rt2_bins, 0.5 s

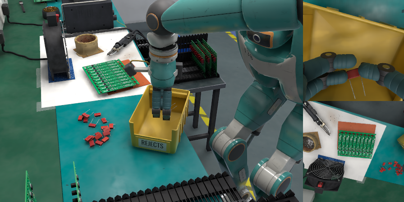R 393 -288 338, 0 0 -100, 0 100 0, 126, tips 0 -75 146, 12 74 147, -12 74 147. L 485 3 56, 1 0 -100, -61 -79 0, 7, tips 0 14 130, 12 -5 129, -12 -14 131. Camera 864 514 539, -46 -67 -58, -82 57 0

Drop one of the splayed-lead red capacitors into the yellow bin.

0 128 128 128 128 128 128 0 128 128 128 128 128 128 128 128 128 145 113 153 123 121 103 228 128 133 129 128 125 128 128 121 130
